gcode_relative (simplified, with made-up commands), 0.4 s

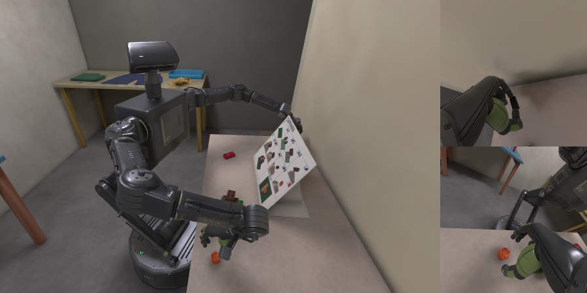R 454 -328 56, -1 -2 -100, -97 24 0, 62, tips 15 8 124, 23 86 125, 6 86 125, -10 40 66, -21 39 60. L 596 547 45, 1 0 -100, -67 -75 -1, 16, tips 17 -25 106, 17 -67 108, 6 -44 70, -10 -40 63, -22 -39 57. Base. Camera 607 -697 680, -32 79 -52, 92 39 2

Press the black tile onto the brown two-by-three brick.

T1 G91 G1 X-0.5 Y0.2 Z0.3
T2 G91 G1 X-75.6 Y29.6 Z38.6 A0.3 B0.1 C-9.9 S13.3
